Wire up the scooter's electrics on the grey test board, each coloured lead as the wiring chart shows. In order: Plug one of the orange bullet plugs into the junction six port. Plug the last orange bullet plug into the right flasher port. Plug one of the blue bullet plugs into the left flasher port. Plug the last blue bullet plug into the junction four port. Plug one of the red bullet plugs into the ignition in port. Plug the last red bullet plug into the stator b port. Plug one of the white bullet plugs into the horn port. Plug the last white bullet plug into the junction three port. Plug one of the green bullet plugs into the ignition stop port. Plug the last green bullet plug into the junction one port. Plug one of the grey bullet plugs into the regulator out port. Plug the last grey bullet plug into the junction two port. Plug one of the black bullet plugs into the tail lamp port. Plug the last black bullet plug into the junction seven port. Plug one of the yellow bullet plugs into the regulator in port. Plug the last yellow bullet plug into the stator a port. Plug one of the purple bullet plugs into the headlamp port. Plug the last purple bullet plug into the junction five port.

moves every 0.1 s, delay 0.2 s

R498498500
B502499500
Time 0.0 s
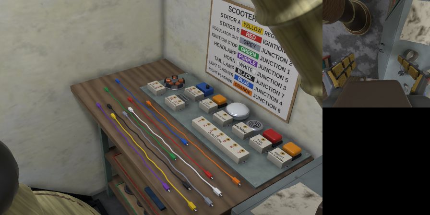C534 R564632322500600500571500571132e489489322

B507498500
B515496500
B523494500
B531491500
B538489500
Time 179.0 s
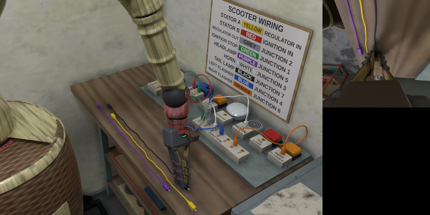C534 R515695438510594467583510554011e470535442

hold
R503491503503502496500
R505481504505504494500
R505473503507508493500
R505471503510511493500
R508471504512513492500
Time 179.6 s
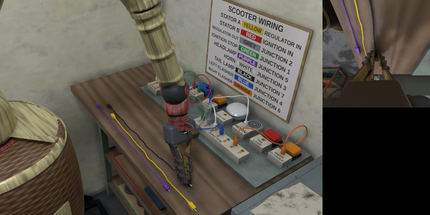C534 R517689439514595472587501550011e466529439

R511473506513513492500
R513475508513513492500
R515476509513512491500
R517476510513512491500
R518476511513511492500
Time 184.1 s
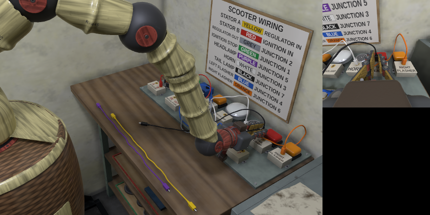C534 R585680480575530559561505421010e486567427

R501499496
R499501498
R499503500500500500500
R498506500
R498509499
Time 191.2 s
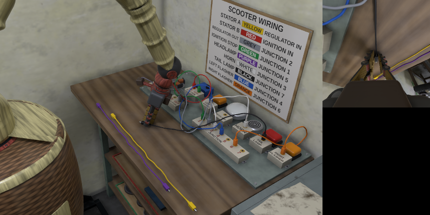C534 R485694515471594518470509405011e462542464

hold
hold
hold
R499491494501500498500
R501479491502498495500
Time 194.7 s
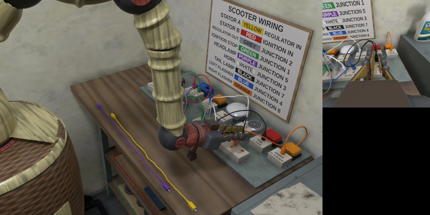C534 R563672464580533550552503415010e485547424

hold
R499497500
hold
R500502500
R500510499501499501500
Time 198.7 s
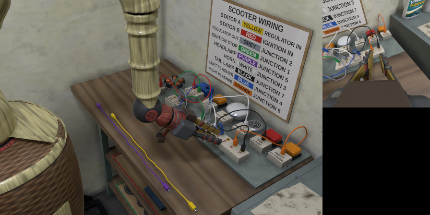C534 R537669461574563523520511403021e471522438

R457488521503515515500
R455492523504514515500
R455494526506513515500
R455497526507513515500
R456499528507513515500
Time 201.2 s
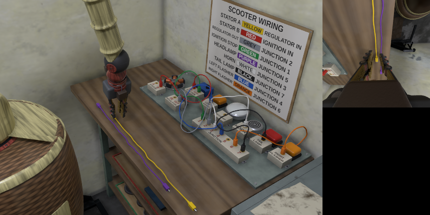C534 R455685516490595531414508449021e438522463

Re499505496
hold
R496504507501499500500
R489514520501498501500
R486521525
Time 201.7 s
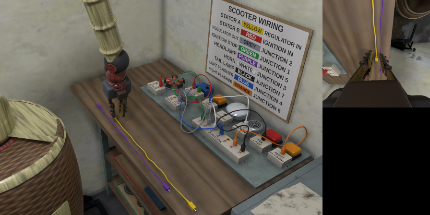C534 R455685517490594532415509449021e437523463

R490520520500499500500
R495514509
R499509502
R500504498
R500503498501500500479
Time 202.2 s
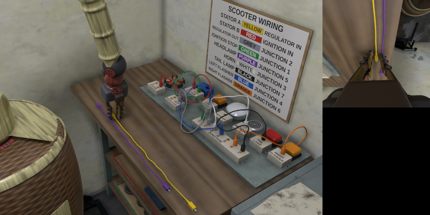C534 R450694525489594531416508447021e436532470

hold
R500503499
hold
R500503499
hold
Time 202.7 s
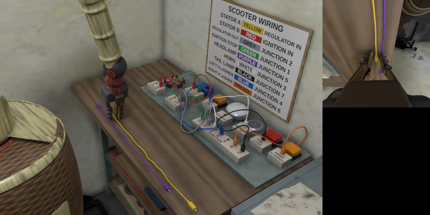C534 R450694525488594532416507447019e437533470

hold
hold
hold
hold
hold
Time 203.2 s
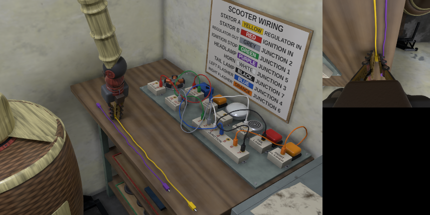C534 R451694526489594532416509447011e436533470

hold
R498492497500499498500
R498482497500497495500
R500475499500493491500
R502475499499489488500
R504478501498487486500
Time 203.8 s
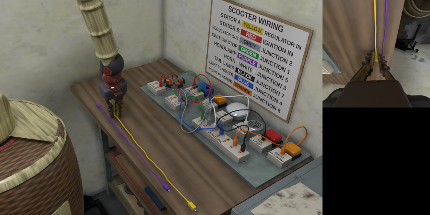C534 R451689525494595532419514443011e432528467

R506479502498488485500
R508480503497488485500
R509480503497488485500
R511481503497488485500
R513482503497488485500
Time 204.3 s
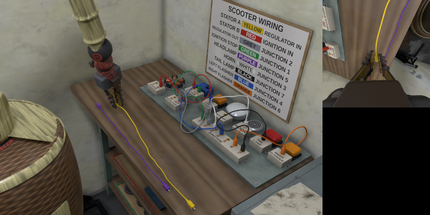C534 R454679527512595529440530426011e425518467

R514483504496489485500
R515484505496489484500
R517485506496489484500
R519485507496489484500
R521486507496490484500
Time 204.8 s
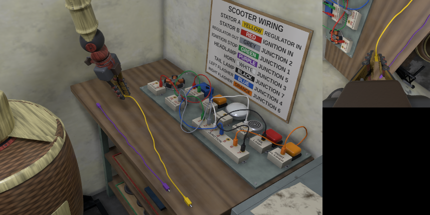C534 R461671530532591528466538414011e422512472

R522488507496491483500
R523489507496491483500
R524490508496491483500
R525492509497490483500
R526494509497491483500
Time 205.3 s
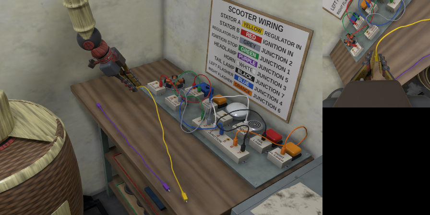C534 R473665534552581528493537407011e421513476

R528495509496491483500
R529496509496491483500
R529499510497491483500
R528501510497491483500
R527503509497491483500
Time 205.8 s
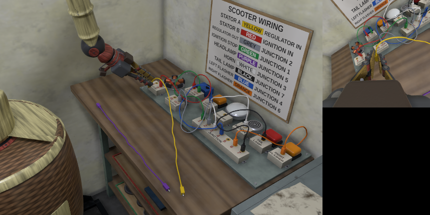C534 R488664540569565533519528406011e425522481

R526505509497490483500
R525508508498490483500
R524509508498490483500
R522512507498489483500
R519514506498489484500
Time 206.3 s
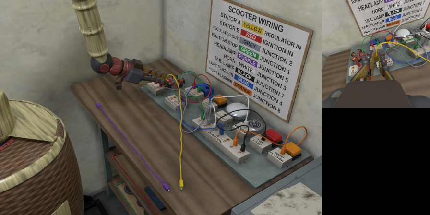C534 R501667546579545543541514410011e432538485

R514514504499491488500
R511512502501495493500
R505507500501497497500
R501502499
hold
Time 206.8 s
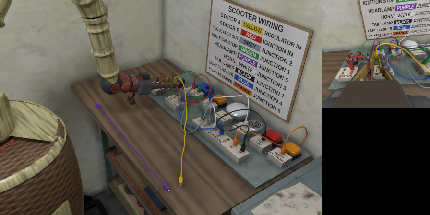C534 R508674549580531552554504416011e438553487

hold
hold
hold
R502498498
R502498497
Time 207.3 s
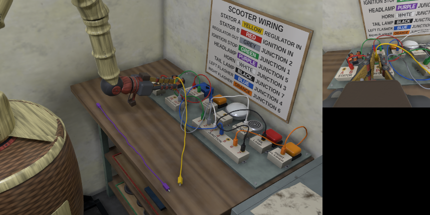C534 R508674549580531552554504416011e438553486

hold
hold
hold
hold
hold
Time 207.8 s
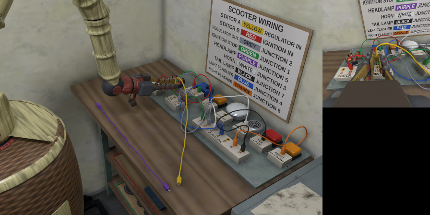C534 R509674548580531552554504416011e439553486

hold
hold
hold
hold
R499506498
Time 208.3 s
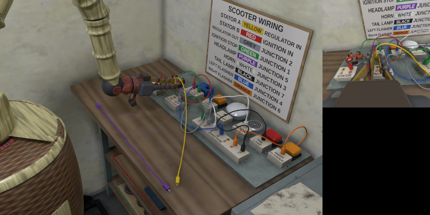C534 R509674549580531552554504416011e439553486

R499513497
R499515498
R500512499
R501508499500500501500
R500506498
R500505498
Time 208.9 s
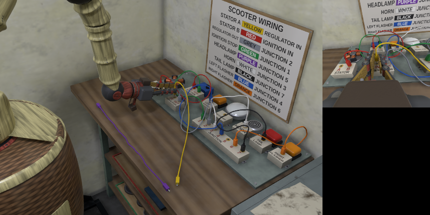C534 R508680549580531552554504416011e439559487

R499508498
R498511498
R498513497
R498512497
R499507497
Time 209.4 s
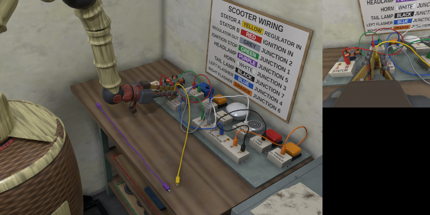C534 R508683548580529552554505416011e440563488

R499502498498500502500
R500497498
R500495498
hold
hold
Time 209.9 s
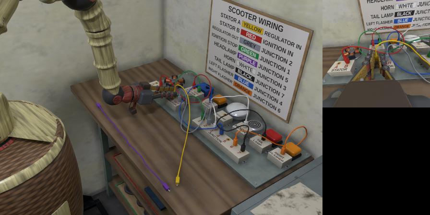C534 R508683549580531552553504416010e440561488

R500498498
R500500498500500499510
R500501498
R500501498500500500500
hold
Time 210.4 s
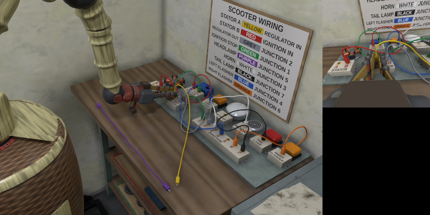C534 R508683549580531552554504416010e440562488

R500499499
hold
R498498498
R487491489498499502500
R476484480494498503500
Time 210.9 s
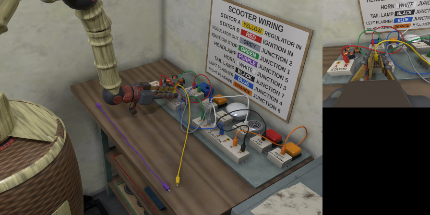C534 R508684548580531552554504416020e440562488

R476478478489499505500
R481480480485500506500
R487480482483499507500
R489483481482498507500
R492482480482497507500
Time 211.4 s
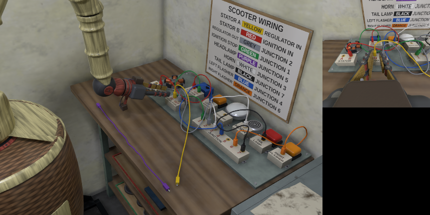C534 R499676539576545547555494417021e434541484

R493482478482496507500
R495482476483494508500
R497484473483493509500
R500485470484492509500
R502486468485492510500
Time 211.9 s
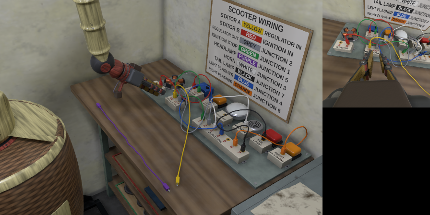C534 R495668529565567535564477427021e434520476

R504489464487491512500
R506492461488491513500
R508495456489491514500
R511498454491491515500
R514502450492492516500
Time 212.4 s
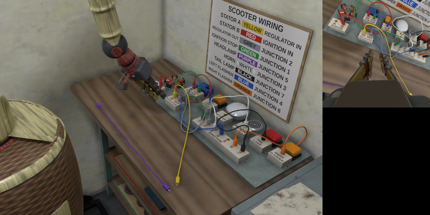C534 R496664511545585526579475444021e442507462

R515507447493493517500
R516511447493494518500
R517514447492495518500
R517517450490494516500
R516519454488493514500
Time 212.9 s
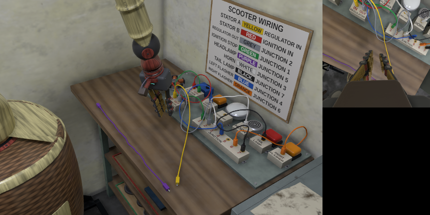C534 R503667487515597518590494457021e458506447

R514517459486492511500
R511516464485491509500
R509515470484490507500
R508514475483489505500
R507513479483489504500
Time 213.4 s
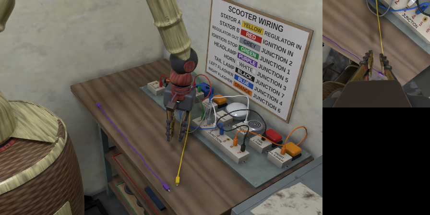C534 R511676466491600497595507470021e472517445

R505513482485489503500
R504512485489492502500
R502509487492495501500
R501504492
hold
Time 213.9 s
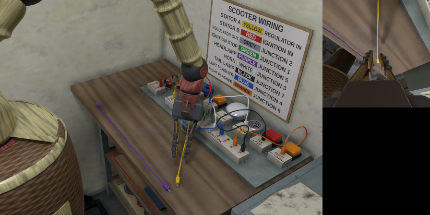C534 R514683456487595472598509485021e477528450

hold
hold
hold
R499499500
R498499500
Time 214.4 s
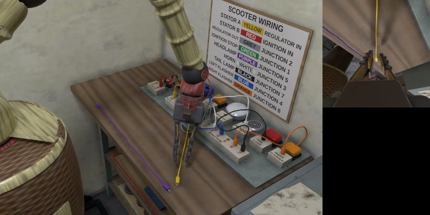C534 R515684455487594470599509486021e477528450

R497499501
hold
hold
hold
R495508483500498500500
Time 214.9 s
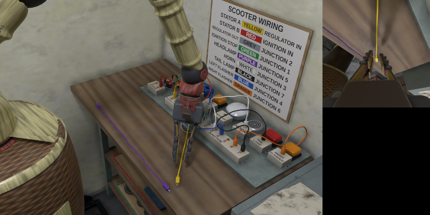C534 R514685455487594470599509486021e477529450

R492518468499497500500
R491522468
R495517482500499500500
R497512493
R497508498
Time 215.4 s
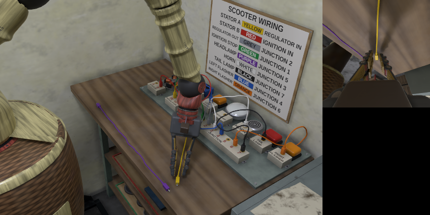C534 R512692444488594469599509488021e480533446

R497504500
R498502500500500500479
hold
hold
hold
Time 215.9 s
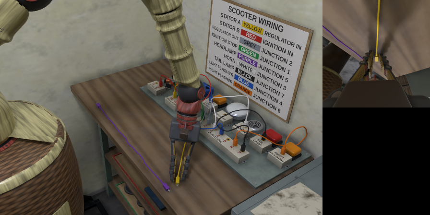C534 R512694444487594469599510489021e481534446

R499502500
hold
hold
hold
hold
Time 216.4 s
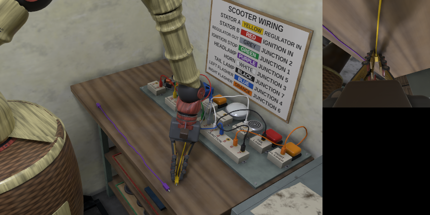C534 R511694444487594469599510489011e481535447

hold
R501493501502502498500
R501484503505504497500
R499478504509508497500
R497479505512512498500
R496480508514514497500
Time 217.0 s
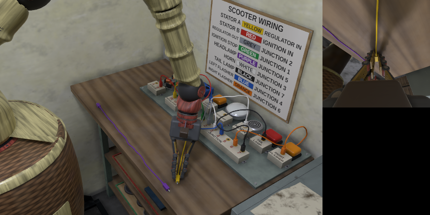C534 R512691445488596473599508485010e479528443

R496480513514514497500
R494479520514513495500
R493478527514512494500
R490476537514511491500
R488475545513509489500
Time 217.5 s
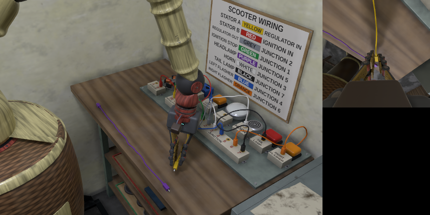C534 R510681452492600499593507464010e474516436

R487477550510506488500
R487479552507504489500
R486482554506503489500
R486484555506502488500
R486486555505501489500
